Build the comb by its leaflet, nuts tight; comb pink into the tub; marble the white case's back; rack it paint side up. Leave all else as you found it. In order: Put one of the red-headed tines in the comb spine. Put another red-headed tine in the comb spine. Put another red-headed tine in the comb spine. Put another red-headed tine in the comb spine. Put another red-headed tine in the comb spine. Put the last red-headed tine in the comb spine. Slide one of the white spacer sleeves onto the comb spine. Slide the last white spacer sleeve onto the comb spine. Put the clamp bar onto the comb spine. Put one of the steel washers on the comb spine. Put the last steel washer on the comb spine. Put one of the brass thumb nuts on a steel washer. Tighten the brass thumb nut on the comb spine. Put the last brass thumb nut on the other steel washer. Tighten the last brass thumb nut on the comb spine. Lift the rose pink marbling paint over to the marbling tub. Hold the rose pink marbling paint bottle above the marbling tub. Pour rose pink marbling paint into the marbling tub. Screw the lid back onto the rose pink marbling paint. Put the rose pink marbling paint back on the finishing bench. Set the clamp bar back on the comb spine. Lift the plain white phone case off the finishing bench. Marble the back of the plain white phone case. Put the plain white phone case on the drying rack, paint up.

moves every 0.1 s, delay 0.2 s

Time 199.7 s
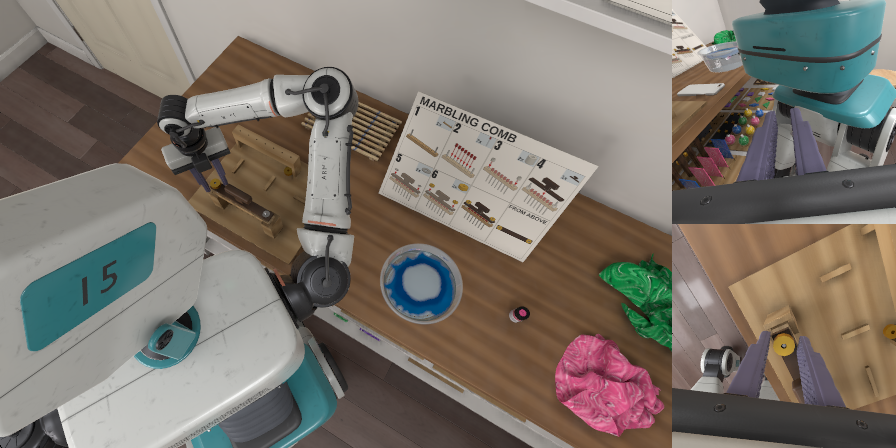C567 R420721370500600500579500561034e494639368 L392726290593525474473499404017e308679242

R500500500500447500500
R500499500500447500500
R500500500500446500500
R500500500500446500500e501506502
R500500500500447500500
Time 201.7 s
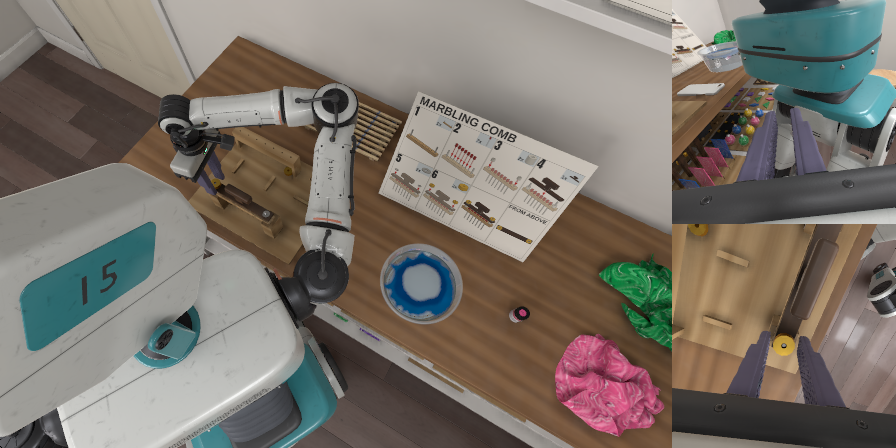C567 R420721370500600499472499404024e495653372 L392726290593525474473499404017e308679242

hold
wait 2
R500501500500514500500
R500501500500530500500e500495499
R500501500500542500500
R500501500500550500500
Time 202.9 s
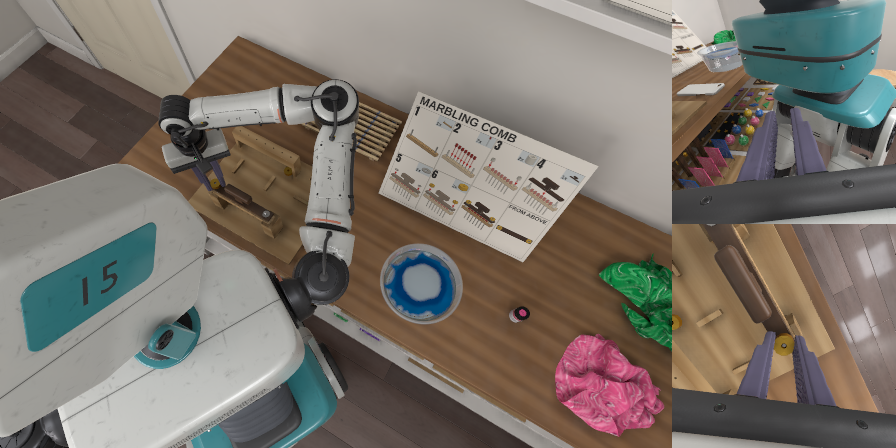C567 R420721370500600500402500482023e495649371 L392726290593525474473499404017e308679242

R500501500499554500500
R500501500499554500500
R500501500499553500500e499492498
R500501500500553499500
R500501500500554499500
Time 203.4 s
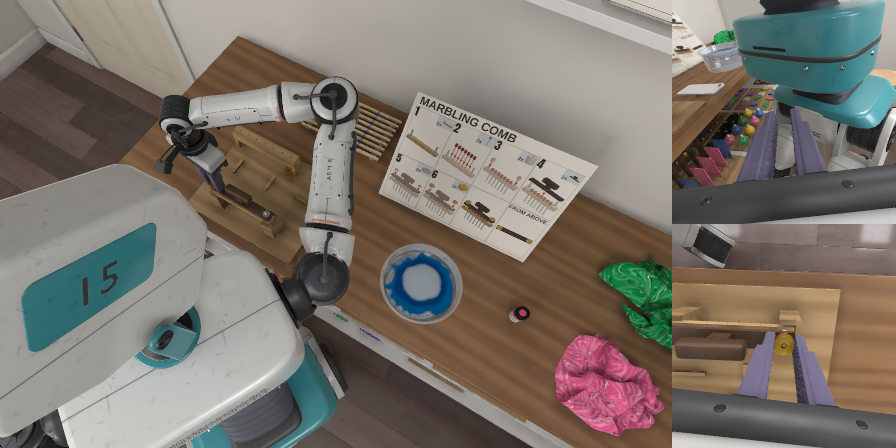C567 R421721370499600499426500568023e496646371 L392726290593525474473499404017e308679242

R500501500500554500500
R500501500499554500500e499492497
R500501500499553500500
R500501500500553500500
R500501500500554500500
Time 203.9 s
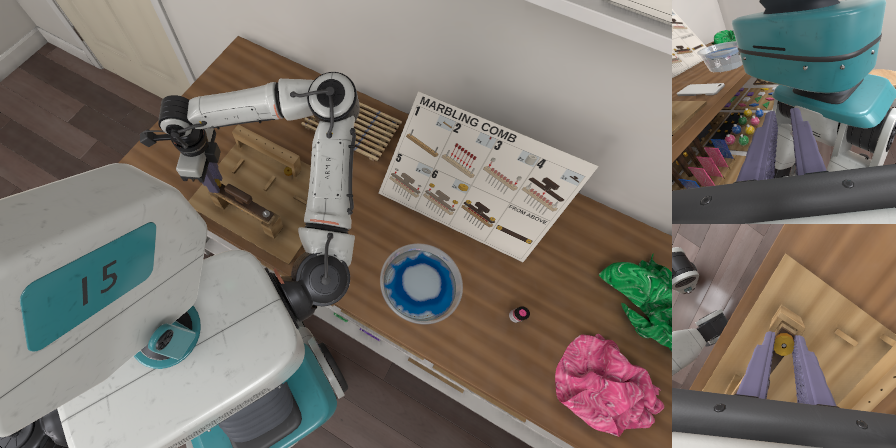C567 R421721370500600499519501598023e495642369 L392726290593525474473499404017e308679242

R500501500500554500500e498490496
R500501500500553500500
R500501500500553500500
R500501500500554500500
R500501500500554500500e497488495
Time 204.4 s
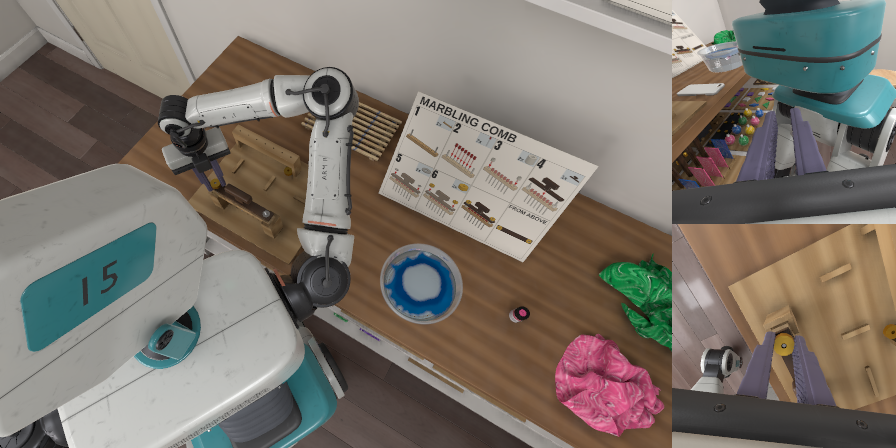C567 R421721370500600500594500535023e494637367 L392726290593525474473499404017e308679242

R500501500500554500500
R500501500501554500500
R500501500501553500500
R500501500500551500511
R500501500500543501500e497489493
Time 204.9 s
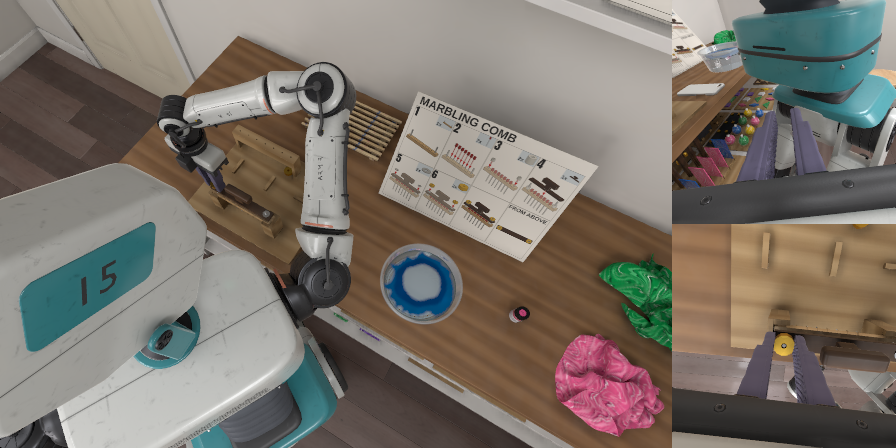C567 R420721370500600500578499438023e492631365 L392726290593525474473499404017e308679242

R500501500501532500500
R500501500500517500500
R500501501500505500500
R500500501
hold
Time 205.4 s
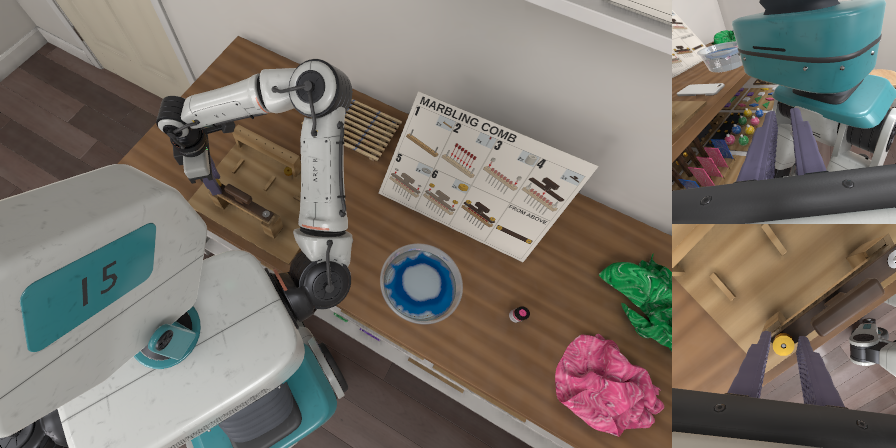C567 R420721370500600499521499402034e490627362 L392726290593525474473499404017e308679242

hold
hold
R500500500500486500500
R500500500500470500500
R500500500500458500500
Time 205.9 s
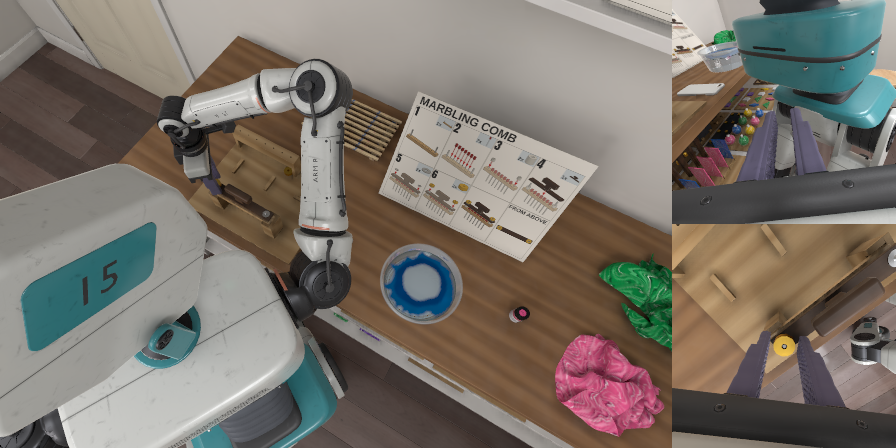C567 R420721370500600500529500404034e490628363 L392726290593525474473499404017e308679242

R500500500500450500500
R500500500500447500500
R500500500500447501500
R500500500500447501500e504509504
R500500500500446500500
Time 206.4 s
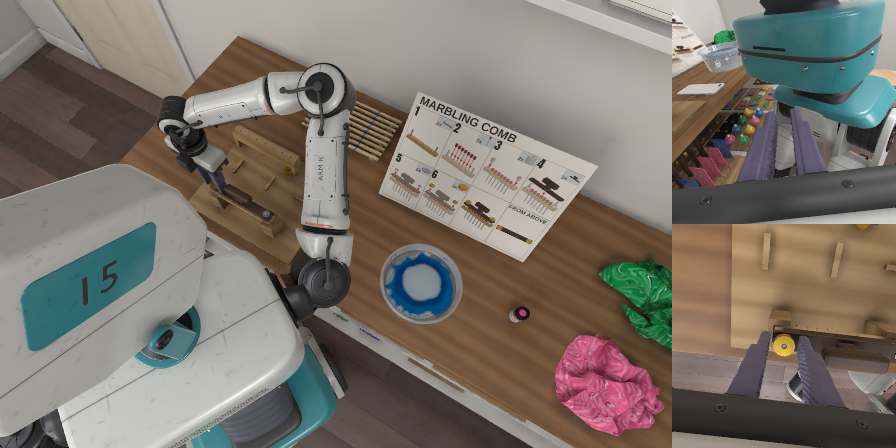C567 R420721370500600500590500455034e492633365 L392726290593525474473499404017e308679242

R500500500500446500500
R499500500500447500500
R500500500500447500500e502507503
R500500500500446500500
R500500500500446500500
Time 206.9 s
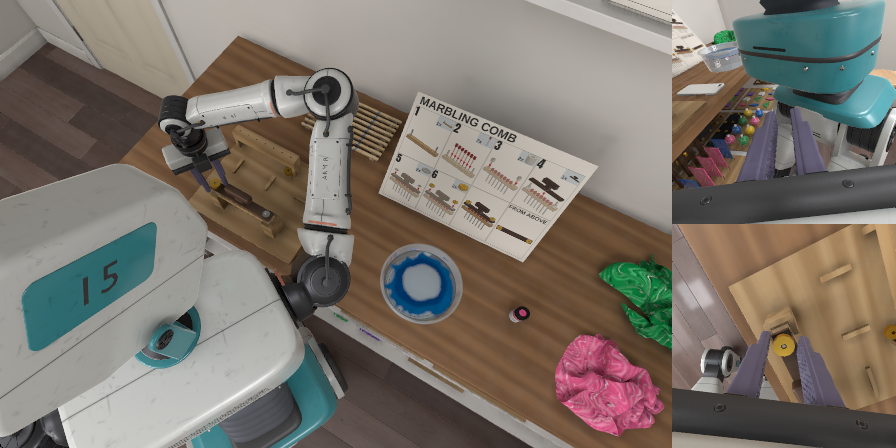C567 R420721370500600500585500553034e494638368 L392726290593525474473499404017e308679242

R500500500500447501500
R500500500500447501500e502506502
R500500500500446500500
R500500500500446500500
R500500500500447500500
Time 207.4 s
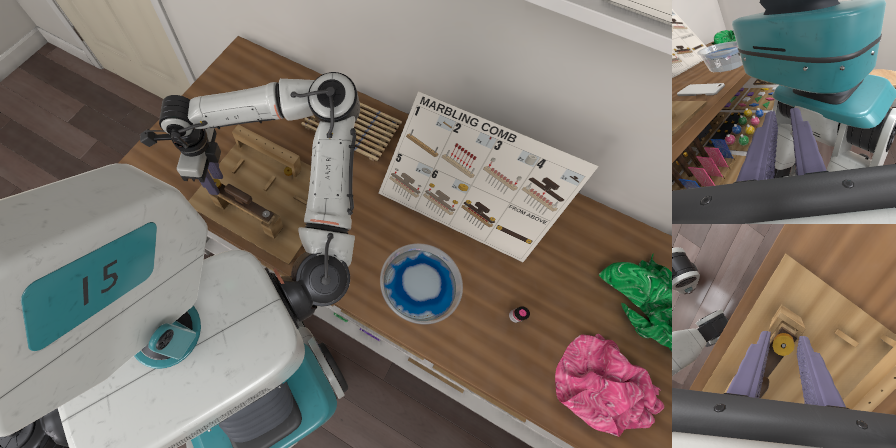C567 R420721370499600499499501600034e495643369 L392726290593525474473499404017e308679242

R500500500500447500500e500505502
R500500500500446500500
R500500500500446500500
R500500500500447500500
R500500500500447500500e500504501
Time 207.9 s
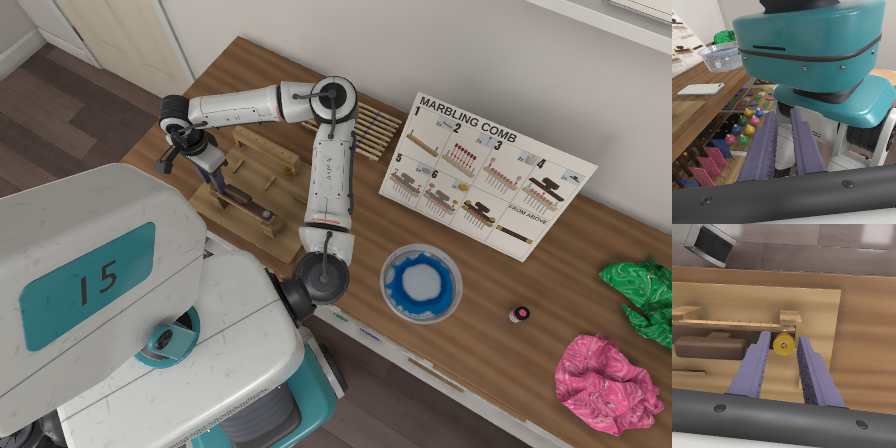C567 R420721370500600499409500541034e495648371 L392726290593525474473499404017e308679242

R500500500500446500500
R500500500500446500500
R500500500500447500500
R500500500500447500500e500504501
R500500500500448500466
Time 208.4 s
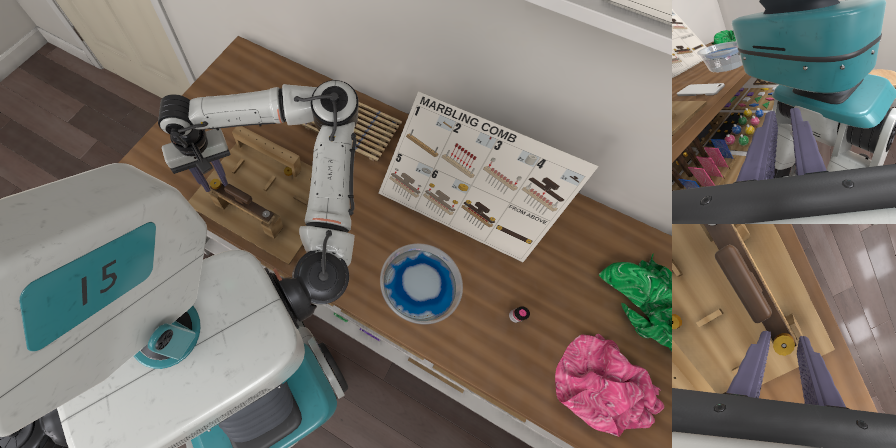C567 R421721370500600499412500453034e495650372 L392726290593525474473499404017e308679242

R500500500500457500500
R500500500500469500500
R500500500501483500500
hold
R500500500500499500500
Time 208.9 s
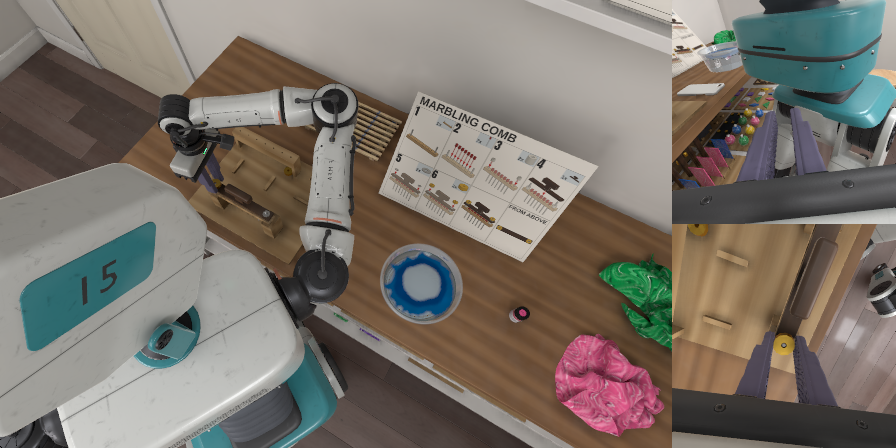C567 R420721370500600499470499404024e495653372 L392726290593525474473499404017e308679242

hold
hold
hold
R500500500500515500500e501495499
R500500500500531500500
R500500500500542500500
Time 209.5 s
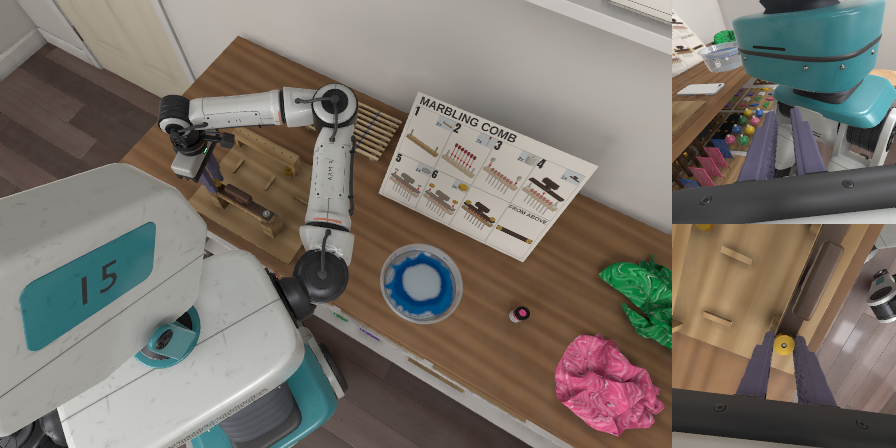C567 R420721370500600499473500404024e495653372 L392726290593525474473499404017e308679242

R500500500500550500500
R500500500500554500500e500493498
R500500500500554500500
R500500500500554500500
R500500500500554500500
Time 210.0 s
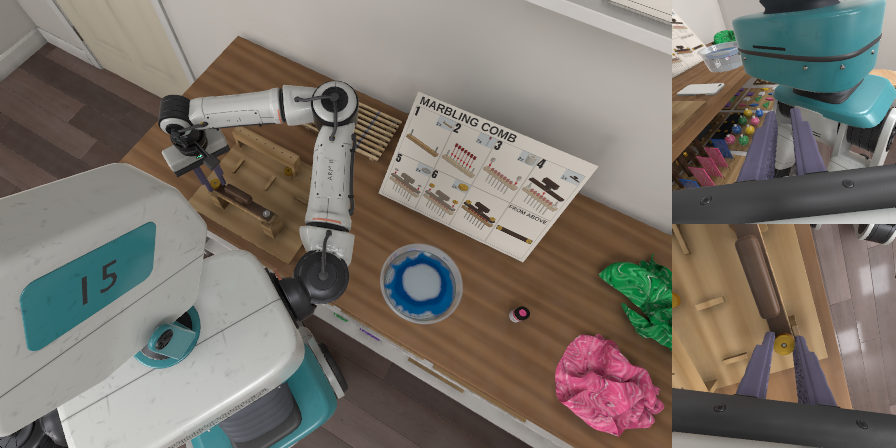C567 R420721370500600499407500463024e496649371 L392726290593525474473499404017e308679242

R500500500499554500500e499492498
R500500500499554500500
R500501500500555499500
R500501500500555499500
R500501500500554500500e499493498
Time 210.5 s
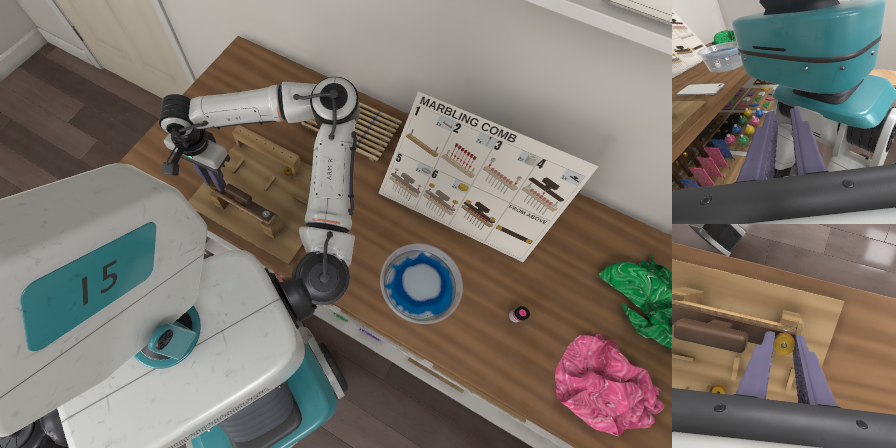C567 R421721370499600499415500552024e496647371 L392726290593525474473499404017e308679242

R500501500500554500500
R500501500500554500500
R500501500499555500500e498491497
R500501500499555500500
R500501500500555500500
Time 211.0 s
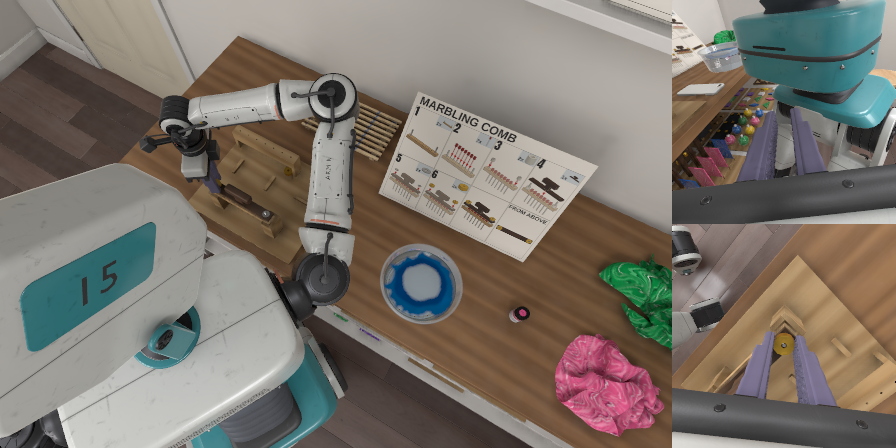C567 R420721370500600500502500600024e495644370 L392726290593525474473499404017e308679242

R500501500500555500500
R500501500500555500500e497490496
R500501499499555500500
R500501499499556500500
R500501500499557500500e496489495
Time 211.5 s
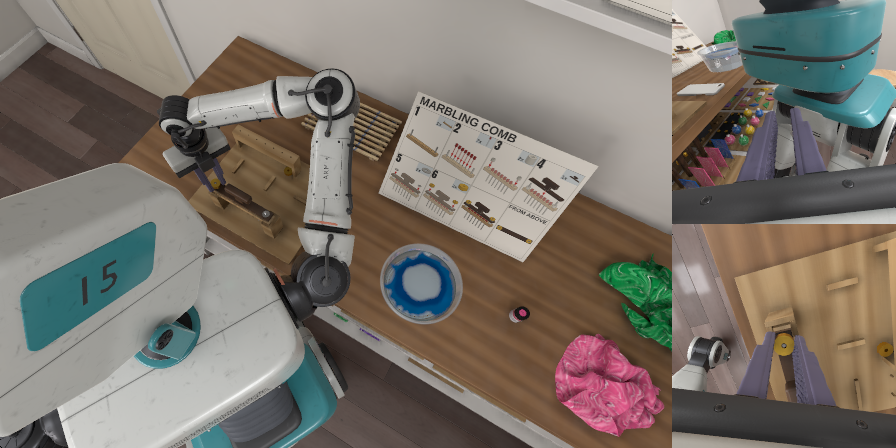C567 R421721370499600500586500551023e494638368 L392726290593525474473499404017e308679242

R500501500500555500500
R500501500500548499500
R500501500500540500500
R500500500500534500500
R500500500500531500500
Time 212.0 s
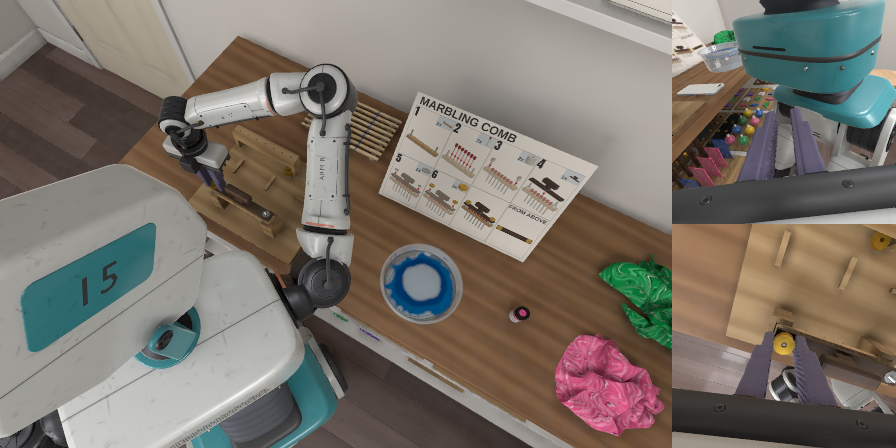C567 R420721370500600500588500453025e493633365 L392726290593525474473499404017e308679242

R500500500500529500500
R500500500500527500500
R501500500499528500500
R501500500499529500500e497492495
R501500500500525500500
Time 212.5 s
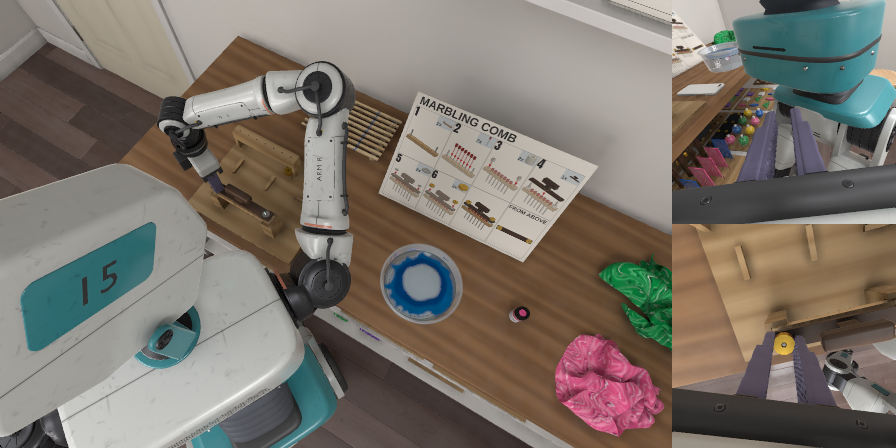C567 R420721370500600500556500417024e492630364 L392726290593525474473499404017e308679242

R500500500500520500500
R500500500500512500500
hold
hold
R500500500500501500510
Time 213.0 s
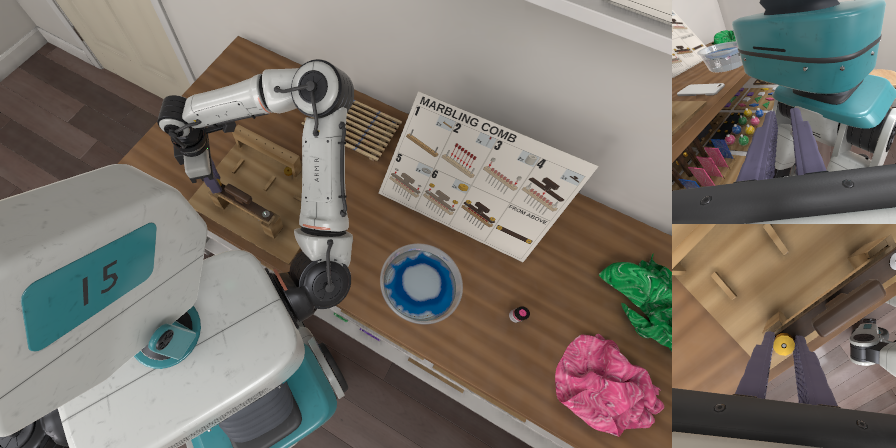C567 R420721370500600500522500402025e491628362 L392726290593525474473499404017e308679242

hold
hold
hold
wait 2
R500500500500498500500
R500500500500486500500
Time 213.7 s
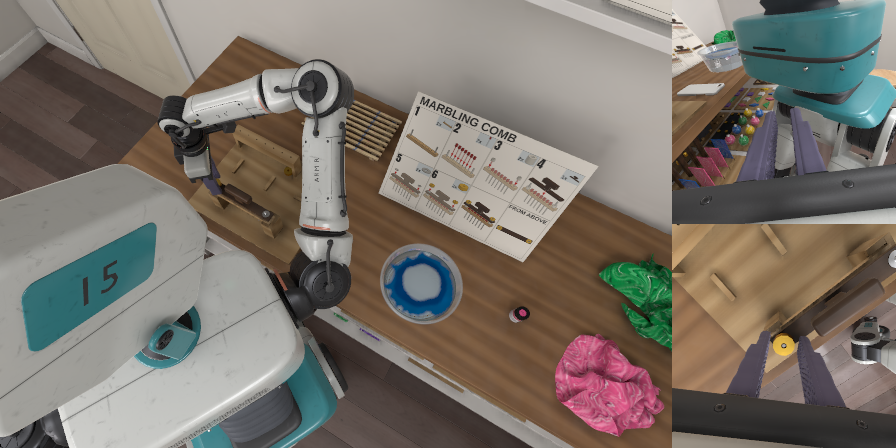C567 R420721370500600500521500402035e491628362 L392726290593525474473499404017e308679242

R500500500500472500500
R500500500500459500500
R500500500500451500500
R500500500500448500500
R500501500500447500500
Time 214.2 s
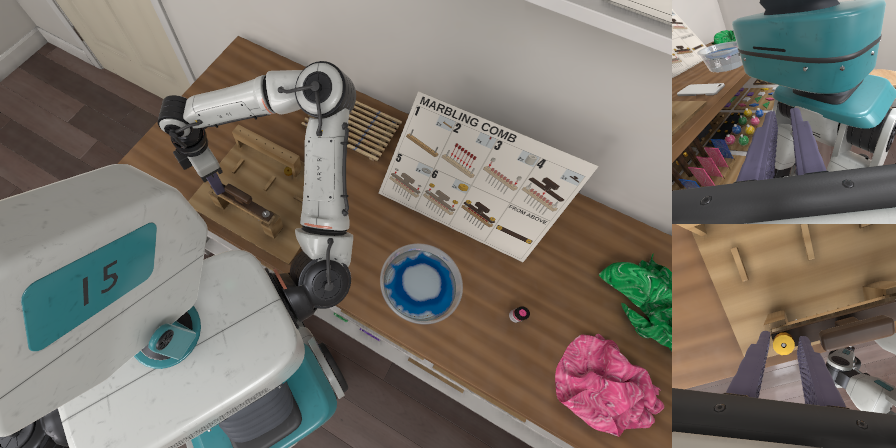C567 R420721370500600500564500423035e492630364 L392726290593525474473499404017e308679242

R500501500501447500500e502508504
R500500500501447500500
R500499500500447500500
R500500500500447500500
R500501500500447500500e502507503
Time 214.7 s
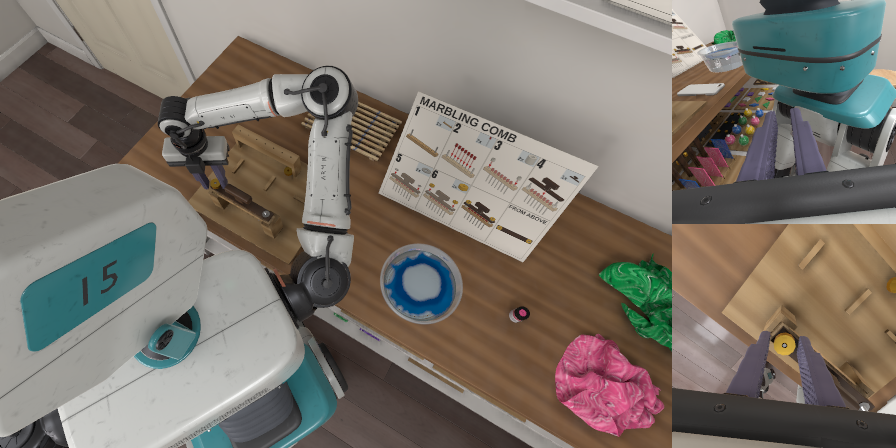C567 R421721370500600500597500524035e494637368 L392726290593525474473499404017e308679242

R500501500500449500466
R500500500500458500500
R500500500499469500500
R500500500500483500500
hold
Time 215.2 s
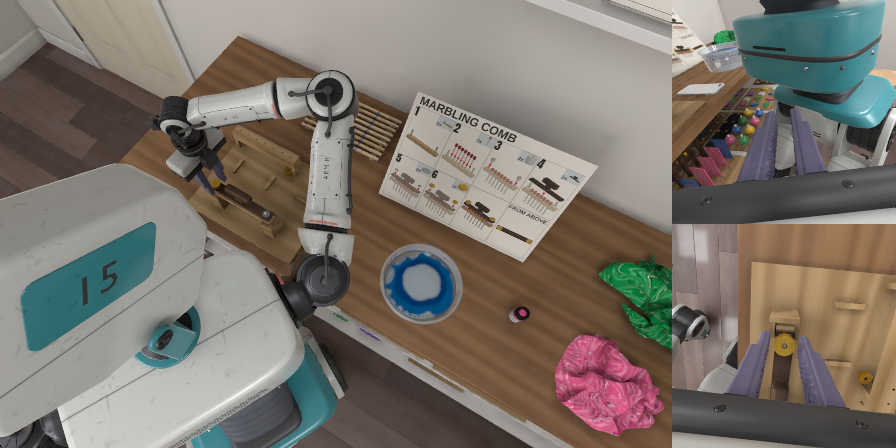C567 R421721370500600500551500586035e495641369 L392726290593525474473499404017e308679242

R500500500500499500500
hold
hold
hold
R500500501500506500500
R500500501500514500500
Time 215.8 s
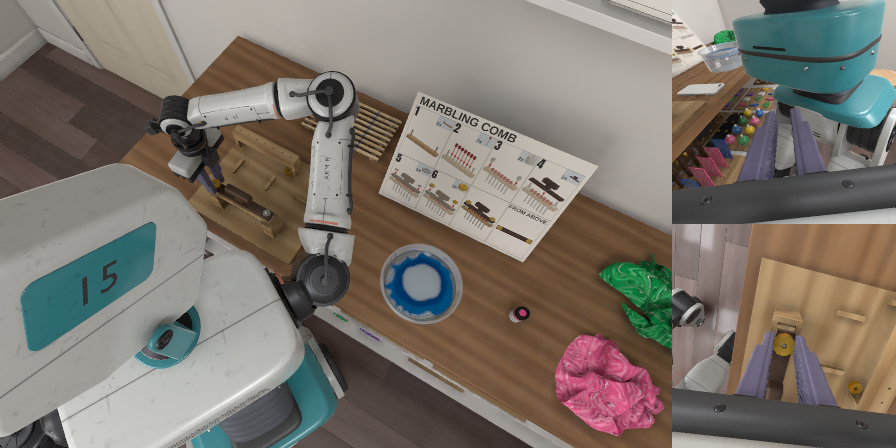C567 R420721370500600499543501590025e495642369 L392726290593525474473499404017e308679242

R500500499500522500500
R500500499500528500500e499492497
R500500499500529500500
R500500500500528500500
R500500500500525500500
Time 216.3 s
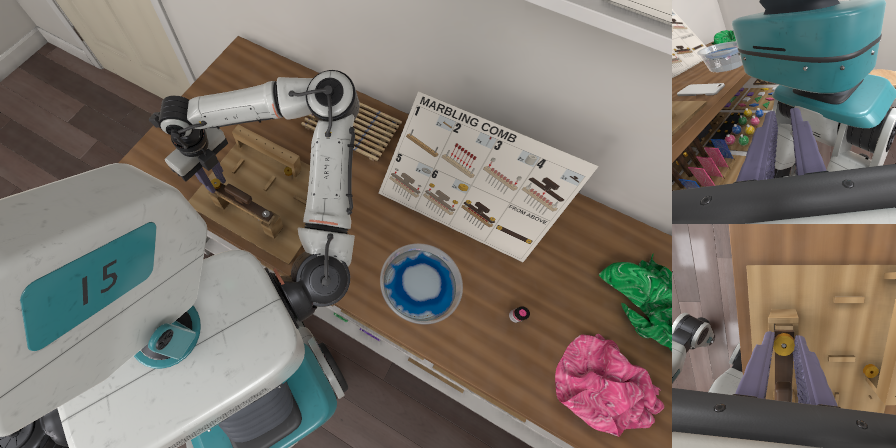C567 R421721370500600500567500574024e495640369 L392726290593525474473499404017e308679242

R500500500499522500500
R500500500500514500500
hold
R499500500500503500500
hold
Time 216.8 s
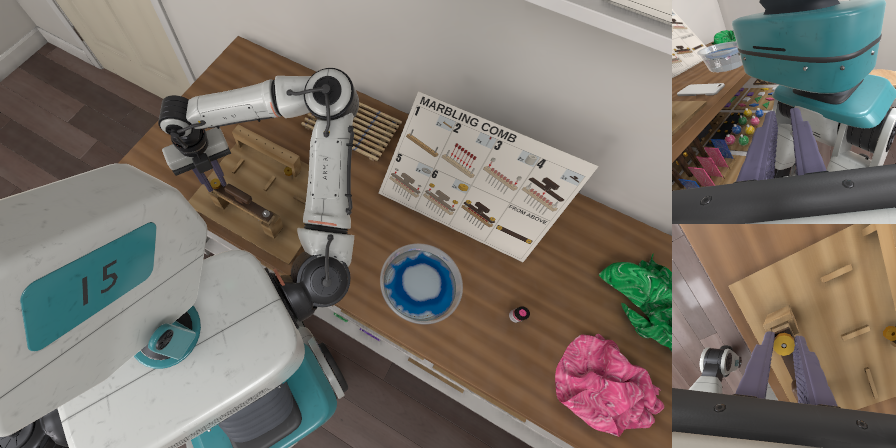C567 R421721370500600500590500545025e494638368 L392726290593525474473499404017e308679242

R500500500500503500510
hold
hold
hold
hold
hold
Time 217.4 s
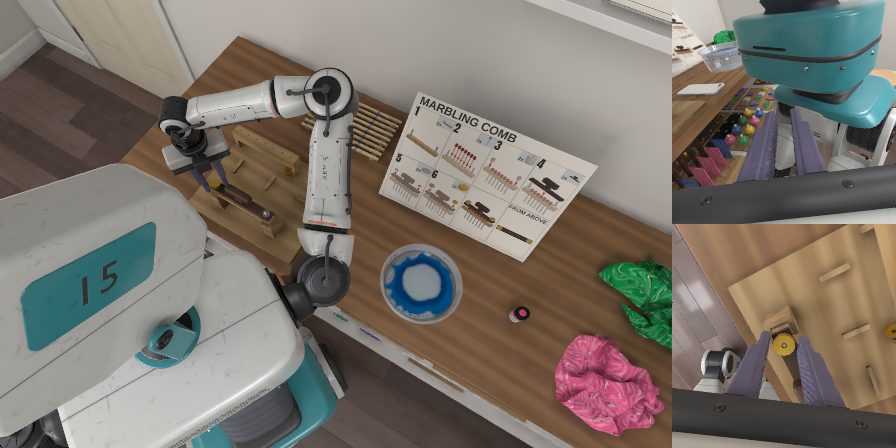C567 R421721370500600500590500543034e494638368 L392726290593525474473499404017e308679242

R500498500
R500492500
R500486500
R500484500
R499484500
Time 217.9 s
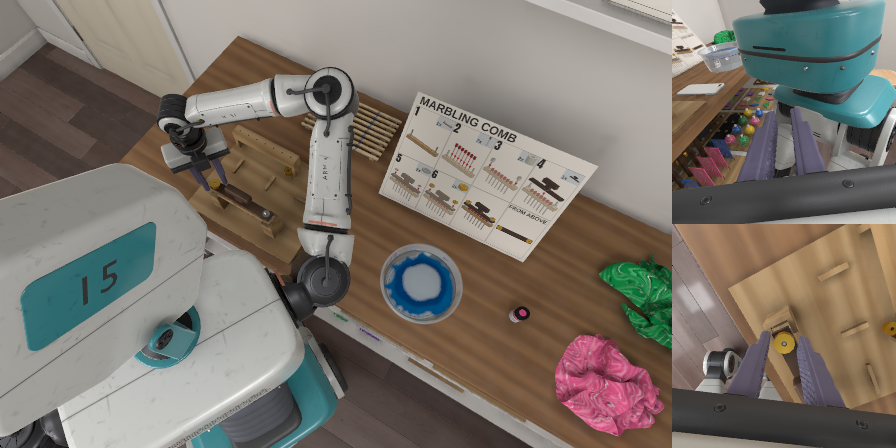C567 R421719370500600500591500542034e494638368 L392726290593525474473499404017e308679242

R500490500
hold
hold
R502500504500495500497
R504499509500489499500
